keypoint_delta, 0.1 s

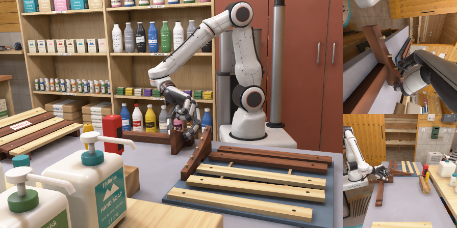R 11 424 1275, -24 65 -72, 95 0 -31, 33, tips 21 39 177, 33 93 178, 8 94 178, -14 57 93, -30 56 83. Base. Camera 483, -1 26 96, 100 4 0

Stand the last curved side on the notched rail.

R500490499495500503504500500t500500500i500500500m500500500r500500500l500500501 B500500500
